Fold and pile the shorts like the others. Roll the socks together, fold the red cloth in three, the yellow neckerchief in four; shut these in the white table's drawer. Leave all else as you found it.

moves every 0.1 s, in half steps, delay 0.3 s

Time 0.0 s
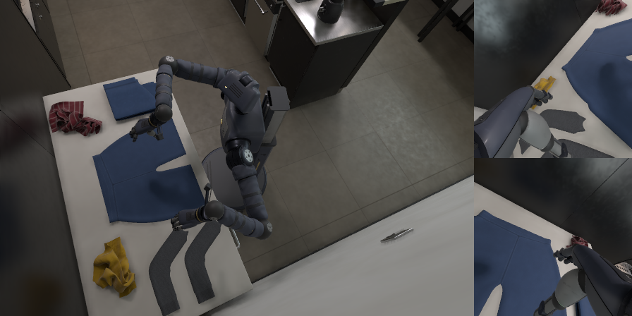C564 R429805414500600500400500491096t515488623i521606624m504606625r487607622l472604602e450769497 L485805318500600500600500509096t515512623i521394624m504394625r487393622l472396602e566811310

hold
E490500
E466500
E433499
E401499
E379498
E373498
E383499
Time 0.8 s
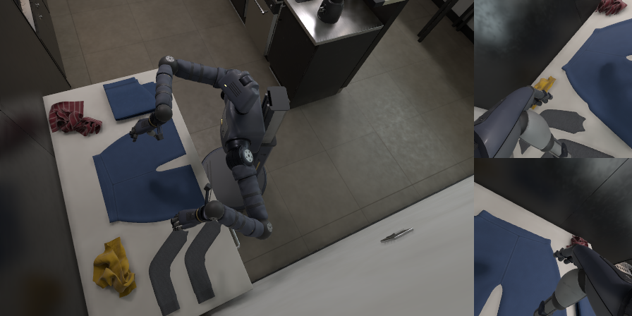C564 R429805414500600500400500491096t515488623i521606624m504606625r487607622l472604602e450769497 L485805318500600500600500509096t515512623i521394624m504394625r487393622l472396602e566811310

E410499
E445500
hold
hold
hold
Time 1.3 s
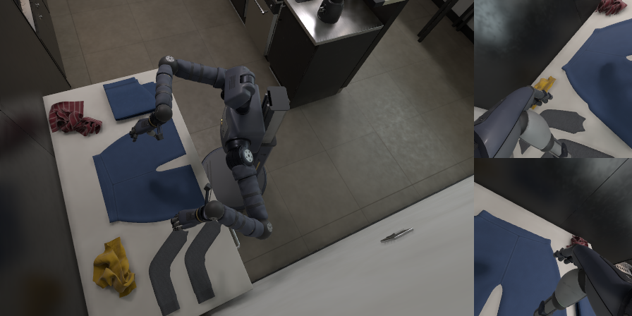C564 R429805414500600500400500491096t515488623i521606624m504606625r487607622l472604602e450769497 L485805318500600500600500509096t515512623i521394624m504394625r487393622l472396602e566811310

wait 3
R500498500 L500498500
R500490500e500490500 L500490500e500490500
R500474500e500474500 L500474500e500474500
R500458502e500460500 L500458502e500460500
R502448502e500452500 L502448502e496452498
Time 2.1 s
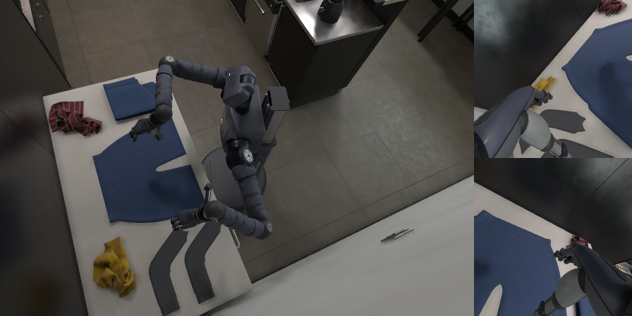C564 R429805414500600500400500491096t515488623i521606624m504606625r487607622l472604602e450769497 L485805318500600500600500509096t515512623i521394624m504394625r487393622l472396602e566811310

R500446500e502450500 L500444502e496450496
R500452500e502454500 L500452500e498456498
R500460500e500460500 L500460500e500460500
R500460500e500460500 L500462500e500460502
R500460500e500460500 L500460500e502460500
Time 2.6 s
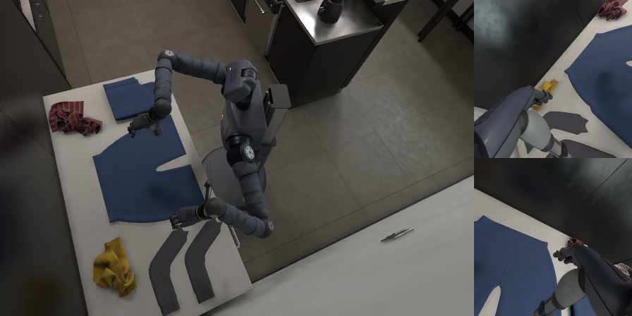C564 R429794414500600499400500491096t515488623i521606624m504606625r487607622l472604602e451759497 L485794318500600500600500509096t515512623i521394624m504394625r487393622l472396602e565800310

R502466500e500464500 L500466500e504464502
R502480500e498474502 L500480500e507474505
R500494500
hold
hold
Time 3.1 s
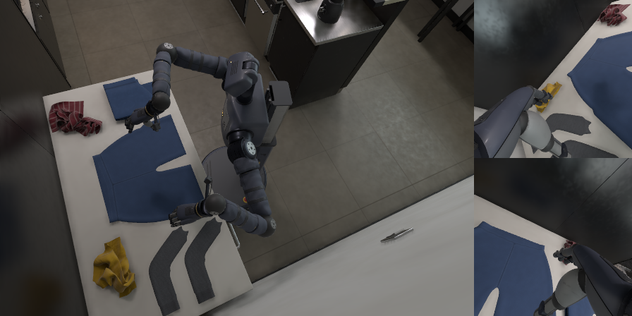C564 R429783414500600499400500491096t515488623i521606624m504606625r487607622l472604602e451748496 L485783318500600500600500509096t515512623i521394624m504394625r487393622l472396602e566790310

hold
hold
B505500500
B518500500
B532500500
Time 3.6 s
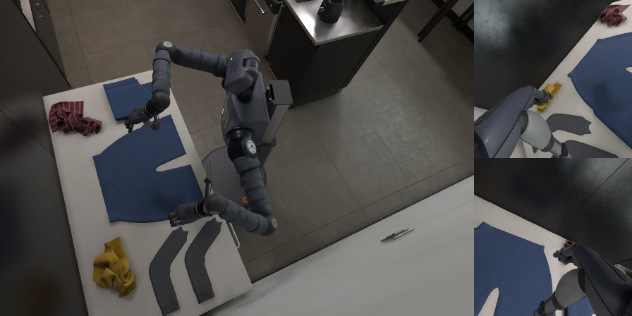C564 R429783414500600500400500491096t515488623i521606624m504606625r487607622l472604602e450747497 L485783318500600500600500509096t515512623i521394624m504394625r487393622l472396602e566788310

B537500500
B531500500
B516500500
hold
hold
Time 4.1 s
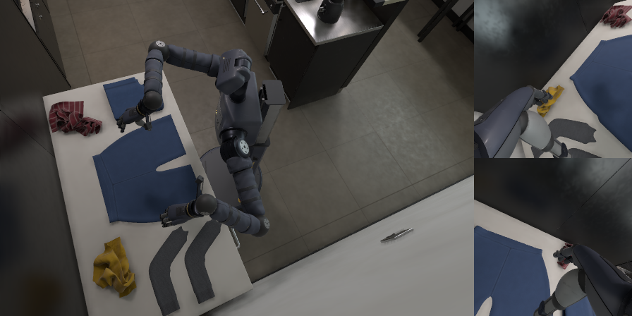C564 R418783413500600500400500491096t515488623i521606624m504606625r487607622l472604602e439747496 L474783317500600500600500509096t515512623i521394624m504394625r487393622l472396602e555788309

hold
hold
hold
hold
hold
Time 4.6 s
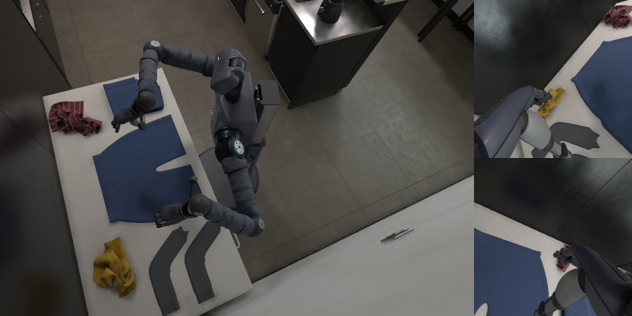C564 R415782413500600499400499491096t515488623i521606624m504606625r487607622l472604602e435747495 L471782317499600500600501509096t515512623i521394624m504394625r487393622l472396602e552788309

hold
hold
hold
E507502
E530508
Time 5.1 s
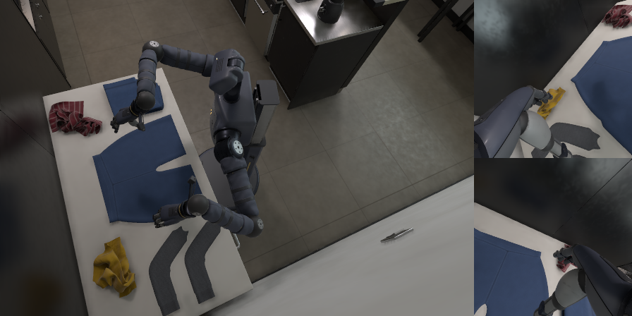C564 R414783413500600500400500491096t515488623i521606624m504606625r487607622l472604602e435747495 L470783317500600500600500509096t515512623i521394624m504394625r487393622l472396602e551788309

E561518
E586526
E593528
E577523
hold
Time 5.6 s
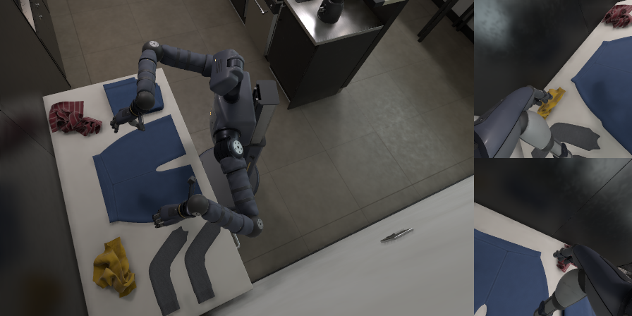C564 R414783413500600500400500491096t515488623i521606624m504606625r487607622l472604602e435747495 L470783317500600500600500509096t515512623i521394624m504394625r487393622l472396602e551788309

hold
hold
hold
hold
hold
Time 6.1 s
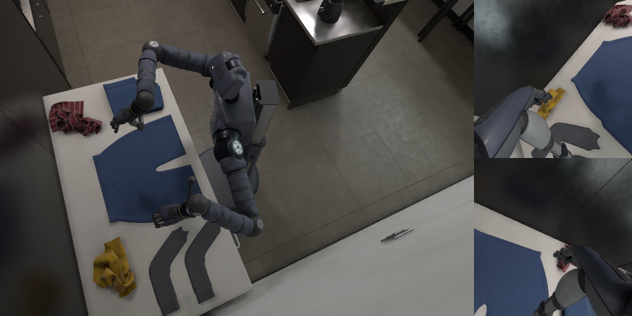C564 R414783412500600500400500491096t515488623i521606624m504606625r487607622l472604602e435747495 L470783317500600500600500509096t515512623i521394624m504394625r487393622l472396602e551788309

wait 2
R503502499499500497500
R508508495495500492500
R516514491490498486500e497510507
R524520488486498480500e497510507
R532522482482500474500e496516511
R543524477476502468500e495522513
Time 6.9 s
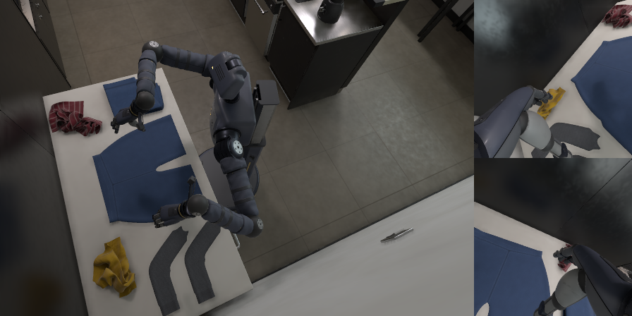C564 R415784411504600497400504491096t515488623i521606624m504606625r487607622l472604602e435748496 L470783317500600500600500509096t515512623i521394624m504394625r487393622l472396602e551788309

R550522474472502460500e494526515
R560520471470504455500e494532517
R567512469466506447500e494536521
R573502470463510439500e495542526
R573486470461512432500e497540526
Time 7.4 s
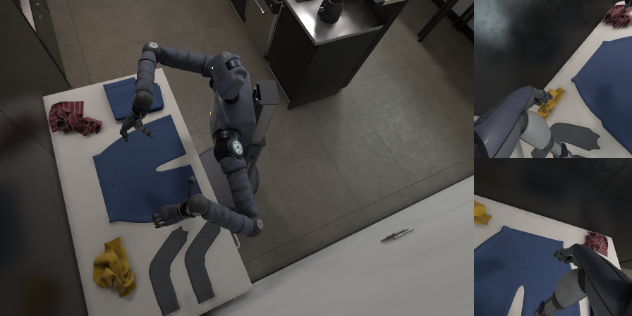C564 R427789405532592477405530488096t515488623i521606624m504606625r487607622l472604602e434754499 L470783317500600500600500509096t515512623i521394624m504394625r487393622l472396602e551788309

R572472471462516424500e498546529
R565456473462520418500e499548525
R555438478462524411500e501552532
R540422485463528403500e505558534
R517408494464530397500e508558537
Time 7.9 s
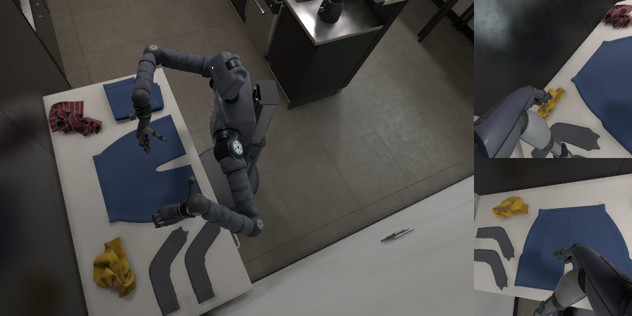C564 R446786396568553449432570480096t515488623i521606624m504606625r487607622l472604602e433763505 L470783317500600500600500509096t515512623i521394624m504394625r487393622l472396602e551788309

R487396506464532391500e513566541
R454392519461536385500e519572547
R421398539461538381500e525570554
R395418559464538378500e531572554
R374448575469538377500e537572554
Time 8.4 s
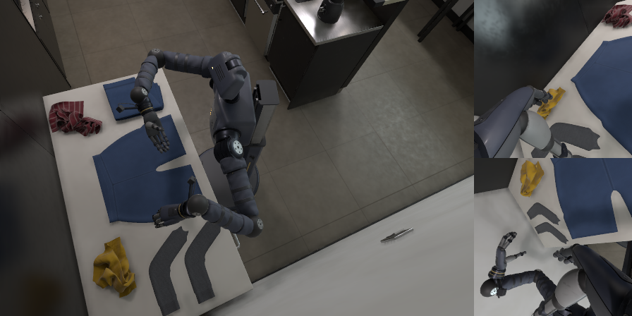C564 R453761392560467427502592461096t515488623i521606624m504606625r487607622l472604602e434777514 L470783317500600500600500509096t515512623i521394624m504394625r487393622l472396602e551788309

R364484586472538379500e543568557
R363522594475536378500e547564556
R372560598479534379500
R388592599483532380500
R413618598486530384500
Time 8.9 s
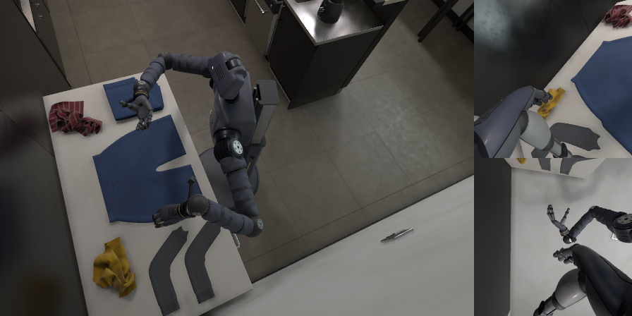C564 R417743411457431442559527424096t515488623i521606624m504606625r487607622l472604602e445797531 L470783317500600500600500509096t515512623i521394624m504394625r487393622l472396602e551788309

R442636594491526388500e557538549
R472646588493524393500e558534545
R502648582497524399500e555526542
R528644574500522402500e552518538
R550634567504518410500e549512535
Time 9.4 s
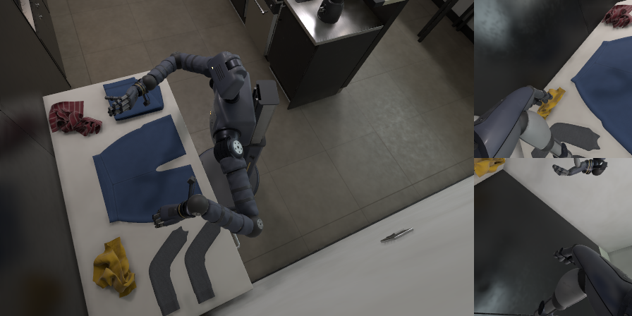C564 R392775437406506467529463412096t515488623i521606624m504606625r487607622l472604602e460808544 L470783317500600500600500509096t515512623i521394624m504394625r487393622l472396602e551788309

R564622562505516417500e546508532
R575608558510514422500e542504531
R581590551511512430500e537500527
R583574548510510438500e534498523
R580560543511508447500e528498521
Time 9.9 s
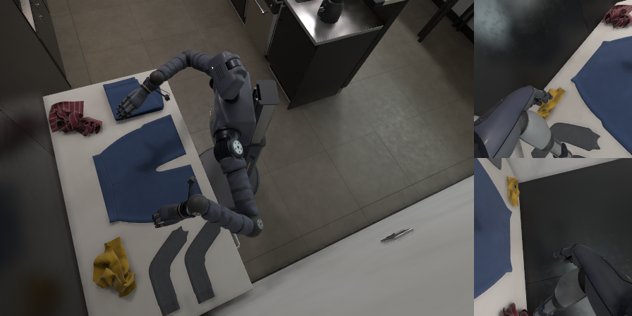C564 R402810455433572481482460410096t515488623i521606624m504606625r487607622l472604602e471812553 L470783317500600500600500509096t515512623i521394624m504394625r487393622l472396602e551788309

R576546537511506453500e523496517
R565536531511504459500e519496513
R554526527510504467500e515496510
R542518520507502475500e512498509
R529512515506502485500e509498505
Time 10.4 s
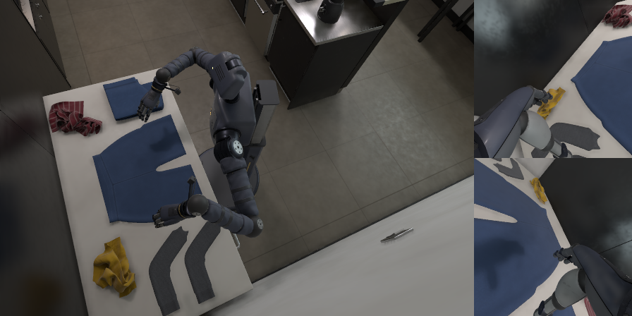C564 R425830468480598494458486410096t515488623i521606624m504606625r487607622l472604602e480811559 L470783317500600500600500509096t515512623i521394624m504394625r487393622l472396602e551788309

R516506508503500493500
R507502503501500496500
hold
hold
R498500499
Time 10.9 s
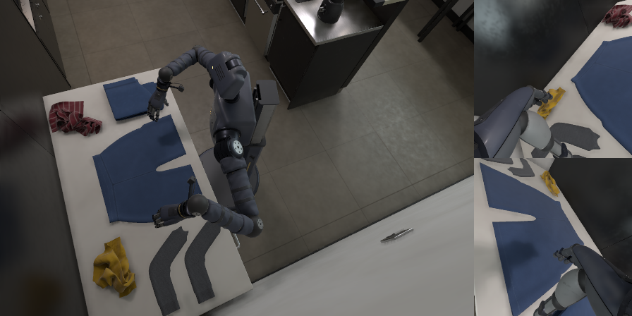C564 R437835473500600500455500411096t515488623i521606624m504606625r487607622l472604602e483810561 L470783317500600500600500509096t515512623i521394624m504394625r487393622l472396602e551788309

L501502498
L498504493502498501500
L496508488506494502500e501512503
L495514483507492503500e496520505
L494520476509490503500e497526507
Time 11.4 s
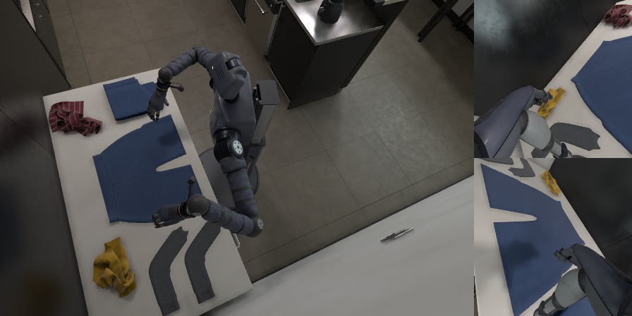C564 R437835473500600500455500411096t515488623i521606624m504606625r487607622l472604602e483810561 L470783316500600500600500509096t515512623i521394624m504394625r487393622l472396602e552788309

L490526471511488504500e501528509
L488534468516486504500e500536511
L485542465518484504500e495542513
L479550464518484504500e490550515
L474560467519484505500e482554519
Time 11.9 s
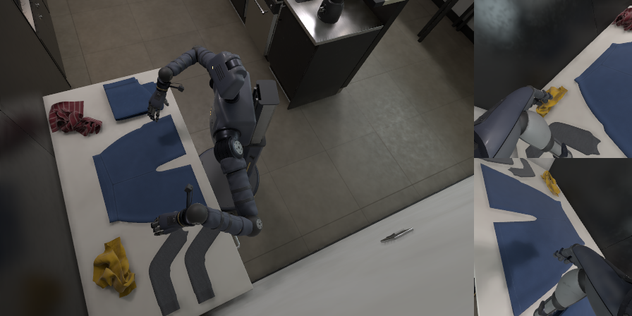C564 R437835473500600500455500411096t515488623i521606624m504606625r487607622l472604602e483810561 L467789310496599511598501520096t515512623i521394624m504394625r487393622l472396602e551795311

L467570473522484504500e475560521
L459578478523486502500e468562522
L449586488525486501500e461562526
L438592500525488501500e453562529
L428596516523492500500e443562532
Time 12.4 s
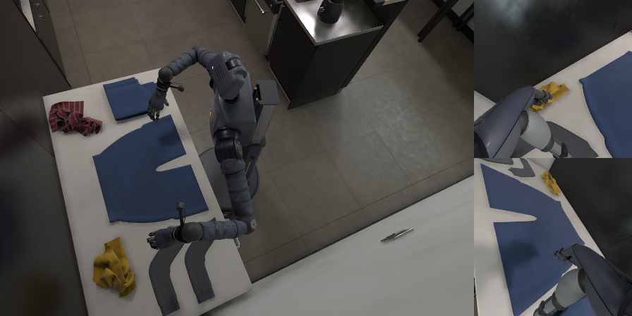C564 R437835473500600500455500411096t515488623i521606624m504606625r487607622l472604602e483811561 L459806303490595529594499533096t515512623i521394624m504394625r487393622l472396602e546810316

L415596533522496499500e432560534
L403592549518500498500e422554537
L391586568516504497500e414546541
L385576585514508497500e407538542
L379564602510512497500e400530544
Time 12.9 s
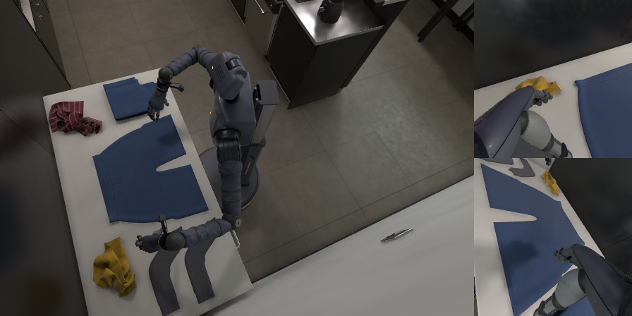C564 R437835473500600500455500411096t515488623i521606624m504606625r487607622l472604602e483811561 L439831309490587548592490538096t515512623i521394624m504394625r487393622l472396602e529825324

L377550614505516498500e397520547
L379534626500518500500
L382520633494520500500
L390506636489520502500
L398494637486522503500e403482547
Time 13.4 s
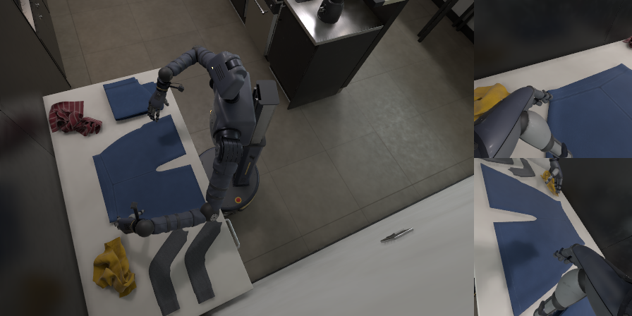C564 R436835473500600500455500411096t515488623i521606624m504606625r487607622l472604602e483810561 L410846334498583556595484526096t515512623i521394624m504394625r487393622l472396602e508832333

L408486632481524506500e411474546
L419480626476524506500e417466546
L433478618476522508500e425464547
L444476610473522509500e435464544
L453474598473520509500e443464543
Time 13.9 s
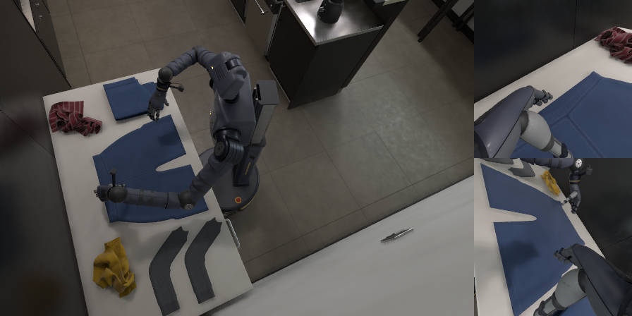C564 R436835473500600500455500411096t515488623i521606624m504606625r487607622l472604602e483811561 L383846369508590544599488507096t515512623i521394624m504394625r487393622l472396602e481828346

L461474588472518511500e451466539
L468476575475518510500e459468536
L474478563475516510500e465470532
L481478552479512509500e471472526
L486482544482510508500e479478522
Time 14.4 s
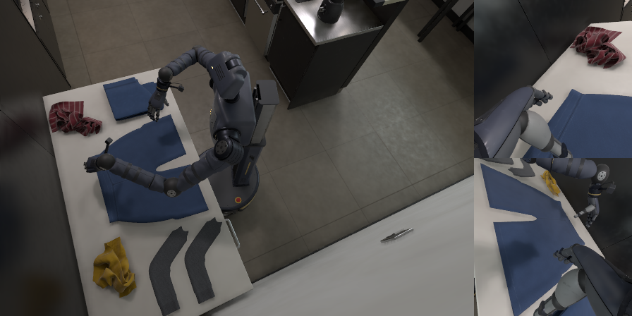C564 R436835473500600500455500411096t515488623i521606624m504606625r487607622l472604602e483810561 L370840395506598519599495490096t515512623i521394624m504394625r487393622l472396602e464818358

L489486530487508506500e483482517
L492490521492506505500
L494496511495504502500
L499498504
L500498500500500500500
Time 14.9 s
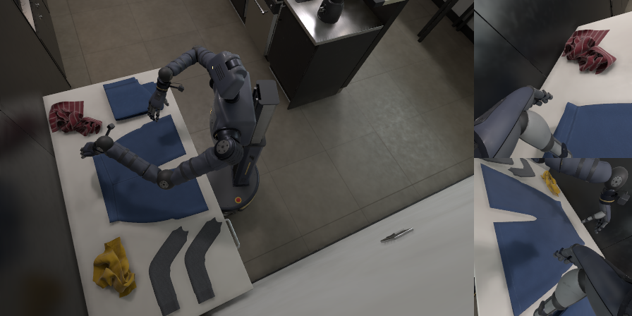C564 R437835473500600500455500411096t515488623i521606624m504606625r487607622l472604602e483810561 L365835406501600502598499480096t515512623i521394624m504394625r487393622l472396602e457811365

hold
hold
R502500501t500501500i500499500r500499500 L499500502t500499500i500501500r500501500
R501500503500498500500i500499500r500497500l500498501 L497502503i500501500r500503500l500502501
R503502503t500509502i500495501m500497500 L494502504t500490503i500506502m500505500
R502502505500498500500t500504501i500497501m500496500r500497500l500498501 L492502504t500496501i500503501m500504500r500504500l500502501
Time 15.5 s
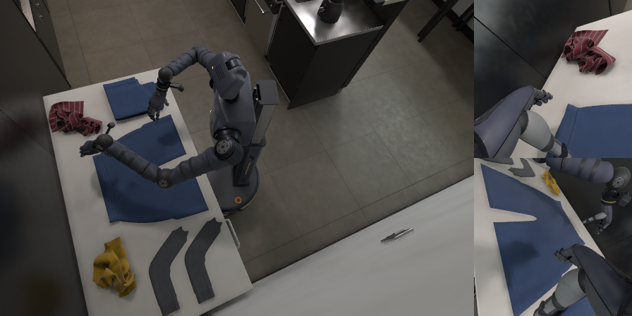C564 R437835473500600500455500411096t515488623i521605624m504606625r487607622l472604602e483810561 L364835407500600500598500479096t515512623i521395624m504394625r487393622l472396602e456810366

R504504506500496500500t500503501i500497501m500499500r500497500l500498501 L492504505t500496501i500504501m500499500l500502501
R504508506500496500500t500502500i500497500m500496500r500496500l500499500 L489508507t500492501i500505501m500499500r500504500l500503502
R506512507500496500500t500504501i500497501m500499500l500497502 L489512507t500498500i500499499m500505500r500503500l500501501
R504512506500496500500t500515502i500493501m500496500r500496500l500496502 L489512507t500499499m500505500r500505500
R504514506500496500500t500503500i500497500m500495500r500496500 L492514505t500502499i500495498m500505500l500503501
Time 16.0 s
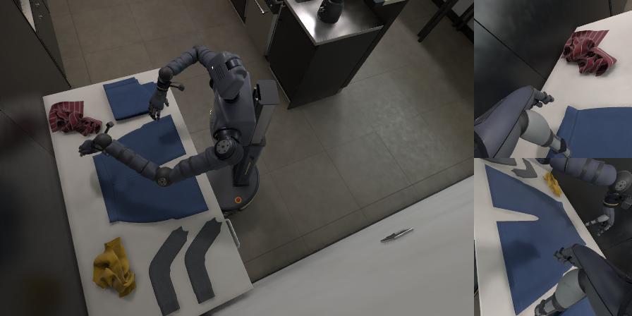C564 R437836474500600500457500410094t515493624i521601625m504604625r488602622l472601604e484810562 L362836408500600500598500479092t515506625i521403627m504396625r488398622l472399604e455809367

R504516506t500500499i500498499r500495500l500499501 L492516505i500500498m500505500r500505500l500504502
R505518504500498500500t500497498i500499499m500495500r500496500l500498501 L492518505t500499499i500502498m500505500l500502501
R503518503500498500500t500501499i500497499m500495500r500495500l501495502 L492518505t500496500i500504498m500505500r500505500l500503501
R503520503500498500500t500503500i500495500m500495500 L492520504t500495500i500501499m500505500
R503522503500498500500t500505500i500495500m500495500r500495500 L495522502t500495500i500504500m500505500r500505500l500506502
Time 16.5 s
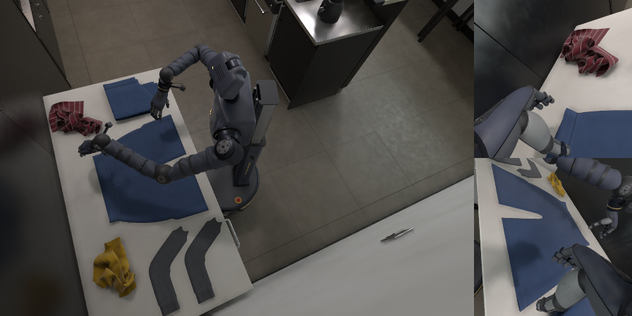C564 R439840476500600500460500408081t515500625i521595626m504597625r488595622l472598606e487809564 L360840410500600500598500479084t515503624i521406627m504403625r488405622l472402606e454809370

R503524503500498500500i500496500m500495500l500497501 L495522502t500495500i500504500m500505500l500505502
R501524503500498500500t500510500i500495500m500498500r500495500l500495502 L495524502t500496500i500505500m500505500r500505500l501506502
R501524503500498500500t501524499i500487500m500494500 L497524503t500495500i500504500m500505500
R502524501t500504500i500495500r500495500l500494501 L497526501t500496500i500505500m500505500r500505500l500505501
R502524501t500498500m500495500l500496500 L497526501t500496500i500504500m500504500
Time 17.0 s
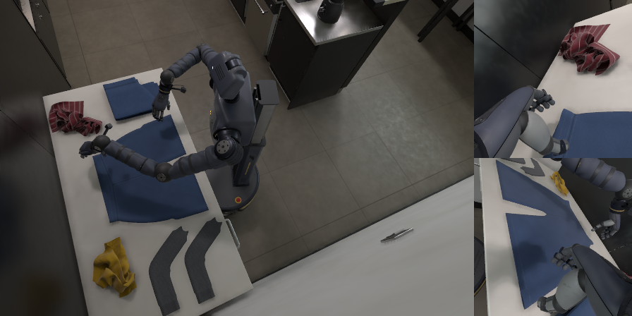C564 R439846477500600500462500408069t515505624i521588625m504589625r488589622l473591608e490809565 L358845410500600500598500479070t515496624i521412625m504411625r488411621l472409608e454809373

R502526501t499494500i500499500m500494500r500495500 L499526502t500496500i500505500m500505500r500505500l500505500
R500528500i500498500l499499499 L500528500t500496500i500504500
R500530500t500503500i500496500r500496500l500497500 L500530500t500496500i500505500m500505500r500504500l500504500
R500530500t500504500m500499500r500497500l500496500 L500530500t500496500m500503500r500503500
R500528500t501514498i500493499m500497499r500497500l500496500 L500526500t500496500i500503500m500503500r500503500l500503500
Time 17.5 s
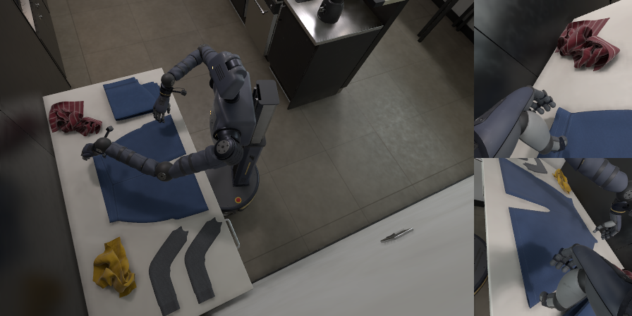C564 R440852477500600500462500407053t515513624i521581625m504581625r488582622l473585609e492811564 L357852411500600500598500479056t515490624i521418625m504419625r488418622l473417609e454811375

R500522500t500503500i500498500m500498500 L501522498m500501500
R500516500t501513498i500492499m500495499 L500516500t501487498i500508499m500504499l500501500
Rt499494501i500502501m500499501 Lt500497500i500502500m500501500r500504500l500503500
Lt500501500i500498500r499500500l500499500
Lt499505501r500499500l500499500
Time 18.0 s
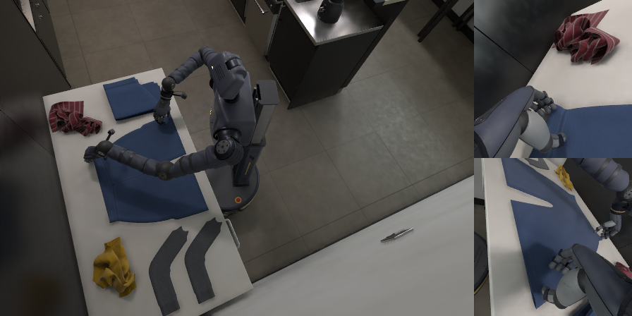C564 R439860477500600500462500407039t516522624i521575625m504578625r488578622l472579609e494813564 L357859411500600500598500479046t515484624i521423625m504423625r488422622l473421609e455812376

Ri500502500 Lm500499500
R500500500
R500506500 L500504500
R502510501 L500510500
R502512501 L500512500
R500510500 L500510500
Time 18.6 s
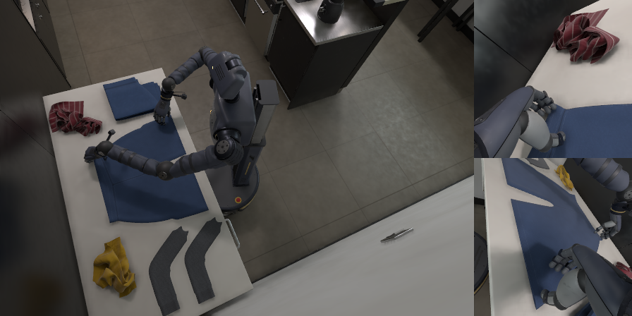C564 R439860477500600500462500407045t515517625i521577626m504577626r488578622l472579609e494813563 L357860411500600500598500479045t515483625i521423625m504423625r488422622l472421609e455813377

L503508499
R500506500 Li501500500
Rt501500500
Rm500501500
Rt501501500i500499500m500499500r500496500l500497500 Lt500499500r500503500l500503500
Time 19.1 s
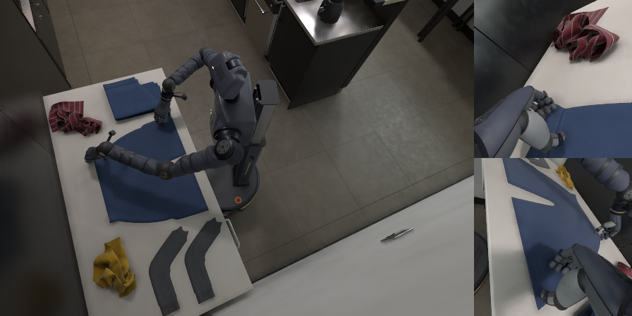C564 R440862477500600500462500407045t514517625i521577626m504577626r488578622l472579609e494814563 L357862411500600500598500479045t515483625i520423625m504424625r488422622l472421609e455813377

Rt501508499i500496499m500498499r500493500l500494500 Lt501491499i500504500m500502500r500506500l500505500
Rt501515498i500493499m500496499 Lt501483497i500508499m500504499l500505500
Rt502519497i500491499m500495499 Lt502477495i499511498m500506499
Rt501517496i500490499m500494499r500498500l500497500 Lt501482495i499510498m500506499r500503500l500504500
Ri500491499m500494500r500496500l500496500 Lt500493498i500506499m500504500r500504500l500505500
Rt500503499i500494499r500496500l500495500 Lt500501501i500502501r500504500
Rt500496502i500498500r500498500l500498500 L500504500t499506503i500499501m500500501r500502500l500501500
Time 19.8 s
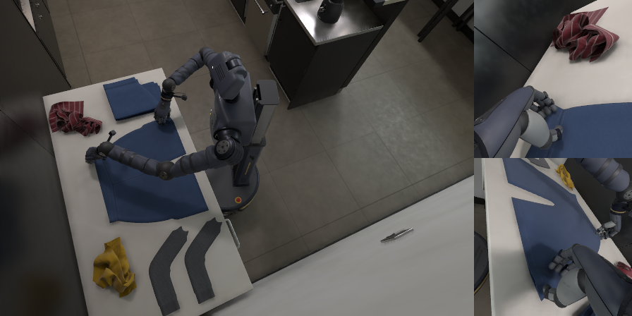C564 R439862477500600500463500407025t516532622i521571625m504573624r488571622l472573609e494814563 L357862411500600500598500479020t516465621i521432624m504428624r488428622l472426609e455813377

Rt499489504i500503501m500502501r500502500l500502500 Lt499512503i500496501m500498501r500498500l500498500
Rt499485504i500505501m500503501r500505500l501505500 Lt499514503i501494501m500497501r500496500l500496500
Rt499487502i500505501m500503501 Lt499513502m500497501
Rt499489501i500505501m500503501 Lt500511502i501495501m499497502
Rt500491500l500501500 Lt500511502i500495501m499497502
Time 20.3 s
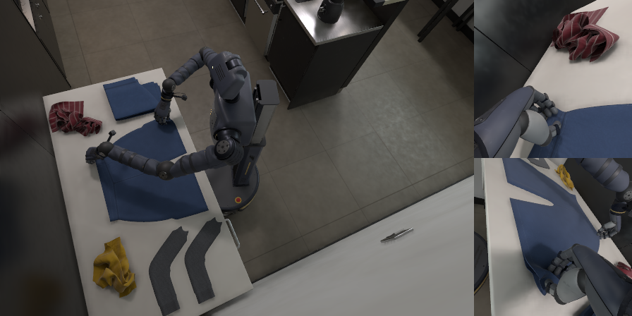C564 R440862477500600500463499407021t516532623i521567625m504569625r488568622l472570609e494814563 L357862411500600500598500479020t515468622i520433624m504432624r488431622l472429609e455813377

Ri500503500 Lt500509502i500496501
Rt500499500i501500500m500501500r500496500l500497500 Lt500503501m500498501r500503500l500502500
Rt501511499i500495499m500498499r500493500l500493500 Lt501492499i500504499m500501500r500506500l500506500
Rt502524495i500488497m500494498 Lt501484496i499509498m500503499
Rt503535488i499482495m500491497 Lt501481495i499510498m500504499
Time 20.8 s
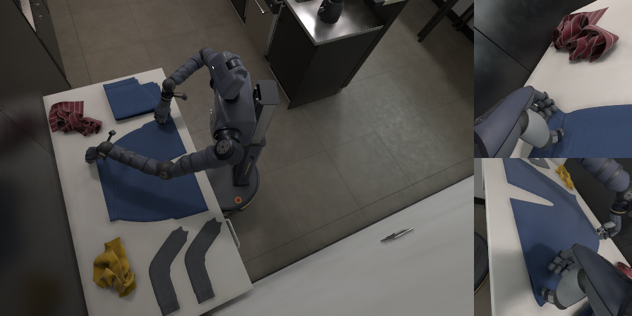C564 R440862477500600500462500407036t515520624i521571625m504571625r488572622l473574609e494814563 L357862411500600500598500479034t515478624i521428625m504430625r488428622l472427609e455813377

Rt503530488i499484495m500491498r500498500l500498500 Lt501484495i500509498m500505499r500502500l500502500
Rt501514495i500491498m500493499r500497500l500497500 Lt501486495i500508498m500505499r500502500l500502500
Rt501504499i500493498m500496500r500496500l500496500 Lt501490497i500507499m500505500r500503500l500503500
Rt500501501i500494499r500496500l500496500 Lt500495499r500503500l500503500
Rt500498501i500495499m500497500r500496500l500496500 Lt500497499i500504499m500503500r500504500l500504500
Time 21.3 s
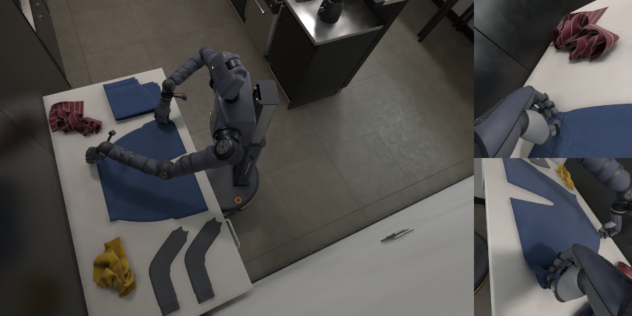C564 R440862477500600500462500407001t516546618i521560623m504564623r488565622l473567609e494814563 L357862411500600500598500479009t516460620i521437624m504435624r488434622l472432609e455813377

Rt499496502i500496500 Lt498518506i500495502m500497502r500499500l500499500
Rt500498501i500496499r500497500l500498500 Lt498516506i500496502m500498502r500499500l500499500
Rt500504499i500494498m500497499 Lt499507503i500497501r500502500l500502500
Rt500504499i500495499m500497500l500499500 Lt501491498i500503499m500501500r500504500l500504500
Rt500503499m500498500l500499500 Lt502488496i500506498m500502499r500504500
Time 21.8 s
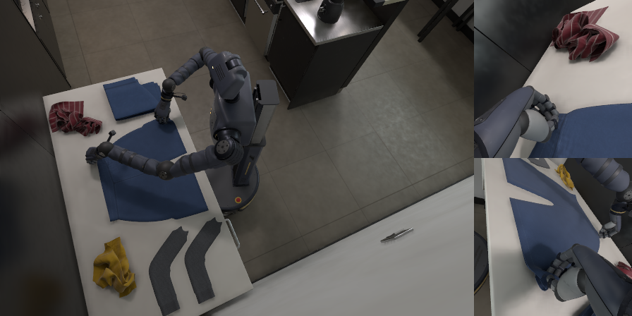C564 R439862477500600500462500407002t516543620i521559624m504562624r488559622l472561609e494814563 L357862411500600500598500479000t516455619i521442623m504440623r488439622l472437609e455813377

Rt500505499i499494499m500497500r500499500l500499500 Lt501488495i500506498
Rt501512495i499491497m500495498r500498500l500498500 Lt502486494i500508498m500504499l500501500
Rt502516493i499489496m500494498 Lt502485493i500509497m500504499r500501500
Rt503520490i499486494m501493497r500498500l500498500 Lt504477487i499515494m501507498l500501500
Li499516493r500502500l500502500
